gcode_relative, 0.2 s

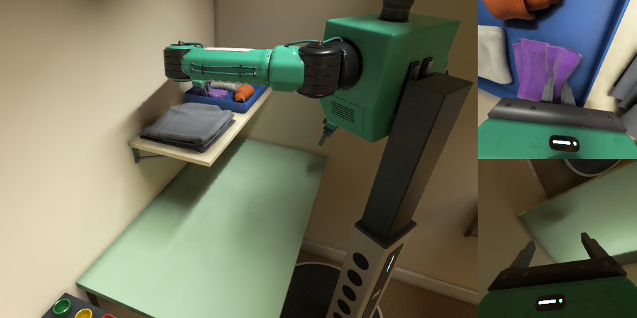R 371 -239 195, 25 8 -96, -34 94 -1, 96. L 747 191 385, 18 -29 -94, -50 80 -34, 15. Base. Camera -440 859 953, 67 -48 -56, -58 -82 2

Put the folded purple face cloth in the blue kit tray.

T2 G91 G1 X2.8 Y-5.5 Z0.1 A-0.6 B0.1 C0.1 S10.1
